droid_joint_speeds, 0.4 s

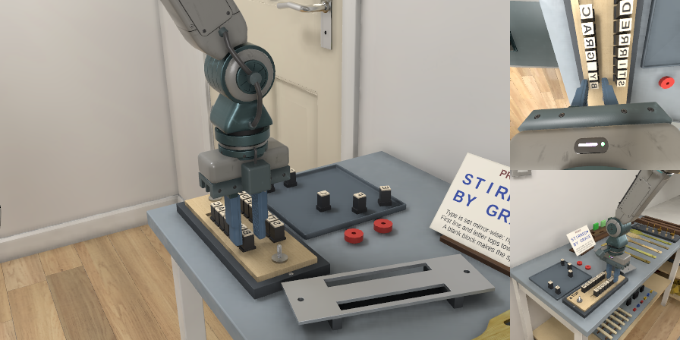R joints 17 35 12 118 -14 29 -92, 496 -53 49, -1 1 -100, 99 12 0, 24. Torso joints 481. Base. Camera 283 -721 440, 30 87 -39, 94 -34 -5

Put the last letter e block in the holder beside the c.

[-0.15, 0.13, -0.01, -0.56, 0.11, 0.44, 0.25, 0.78, 0.000, 0.000, 0.000, 0.000]
